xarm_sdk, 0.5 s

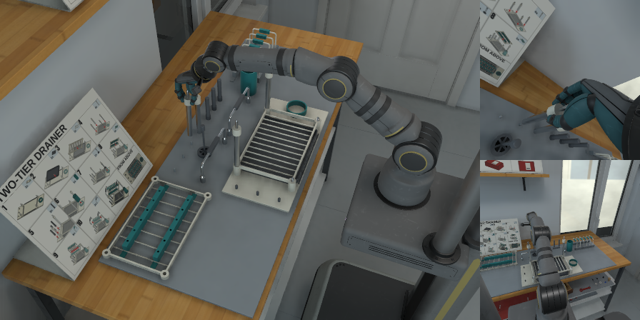R 699 -18 196, 0 0 -100, 97 -26 0, 17, tips 13 22 104, 20 52 105, 5 52 105. Base. Camera 156 947 1141, 25 -63 -74, -93 -37 0
arm.set_servo_cartesian([699.4, -17.7, 195.9, -180.0, -0.1, 75.1])
arm.set_gripper_position(180)
arm.move_thumb(12.8, 22.4, 104.5)
arm.move_index(19.7, 51.6, 105.1)
arm.move_middle(5.1, 52.5, 105.3)
base.move(0.0, 0.0, 0.0)

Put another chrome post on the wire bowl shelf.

arm.set_servo_cartesian([629.0, -59.5, 254.4, -180.1, -0.1, 78.5])
arm.set_gripper_position(20)
arm.move_thumb(14.8, 41.4, 98.5)
arm.move_index(18.7, 42.6, 102.1)
arm.move_middle(5.1, 43.5, 101.3)
